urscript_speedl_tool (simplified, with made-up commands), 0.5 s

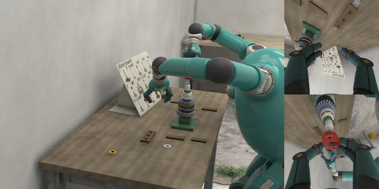R 242 492 1820, -17 80 -57, 89 -13 -44, 34, tips 0 -26 145, 12 26 146, -12 24 146. L 88 568 1625, 0 81 59, -98 13 -18, 49, tips 0 34 145, 12 -33 146, -12 -33 146. Camera 766, 1 32 95, 100 -3 0

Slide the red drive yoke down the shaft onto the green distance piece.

right: speedl(in_tool([0.034, -0.006, 0.050, -0.05, 0.03, -0.05]), a=5)
right: rq_move(215)
right: set_thumb([0.000, 0.000, 0.000])
right: set_index([0.000, 0.000, 0.000])
right: set_middle([0.000, 0.000, 0.000])
left: speedl(in_tool([0.000, 0.000, 0.000, 0.00, 0.00, 0.00]), a=5)
left: rq_move(154)
left: set_thumb([0.000, 0.000, 0.000])
left: set_index([0.000, 0.000, 0.000])
left: set_middle([0.000, 0.000, 0.000])
